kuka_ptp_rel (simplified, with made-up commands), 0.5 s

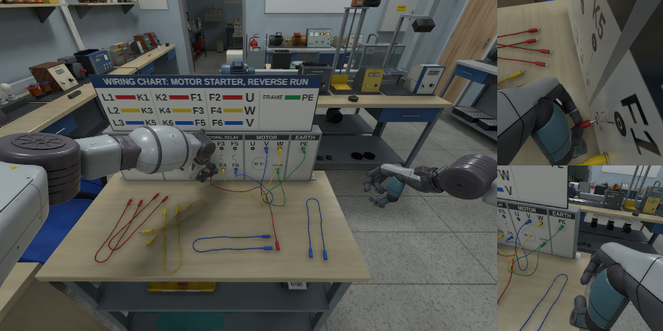R joints 88 82 -88 112 -105 34 -132, 641 -391 1018, 3 42 -91, 100 -8 0, 12, tips 24 35 133, 26 81 135, 8 54 93. L joints 97 26 -109 63 76 -61 153, 915 176 868, 40 -46 -79, 10 -84 54, 0, tips 22 -43 133, 27 -68 136, 9 -56 78. Torso joints 531. Base. Head 0 38. Camera 161 0 1520, 79 0 -62, 0 -100 0

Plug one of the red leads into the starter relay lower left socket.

R: PTP_REL {A1 0.01, A2 0.00, A3 0.01, A4 0.04, A5 -0.06, A6 0.03, A7 0.07}
R: GRIP(12.7)
L: GRIP(0.1)
L: SET_thumb({thumb_x -1.4, thumb_y 7.9, thumb_z 4.1})
L: SET_index({index_x -2.1, index_y -6.2, index_z 4.3})
